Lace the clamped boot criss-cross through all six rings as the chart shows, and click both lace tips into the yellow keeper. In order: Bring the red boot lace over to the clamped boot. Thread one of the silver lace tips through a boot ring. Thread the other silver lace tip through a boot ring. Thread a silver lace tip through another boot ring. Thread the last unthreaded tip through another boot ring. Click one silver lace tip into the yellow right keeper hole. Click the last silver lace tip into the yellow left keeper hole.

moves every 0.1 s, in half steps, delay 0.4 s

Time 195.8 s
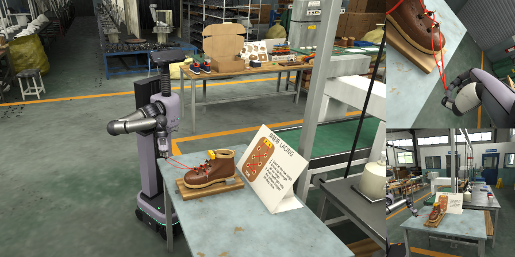C526 R457710586498599514514514402000t515534591i516544592m506538553r491536547e382681621

R486486522504490500500
R492490516
R496494510
hold
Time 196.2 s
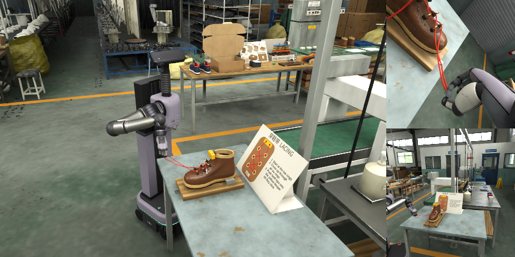C526 R455708589498599516519516403000t515534591i516544592m506538553r491536547e381683623

hold
R501498503
hold
hold
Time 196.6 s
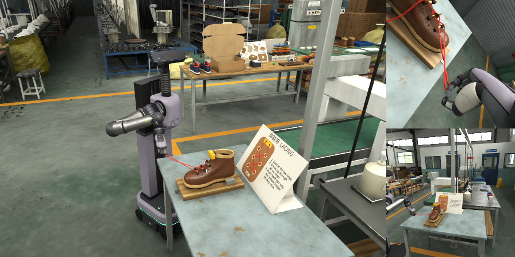C526 R453707591497598517522517404000t515534591i516544592m506538553r491536547e380684624

hold
R497496508500496500500
R494492513502494501500
R489490517503490502500
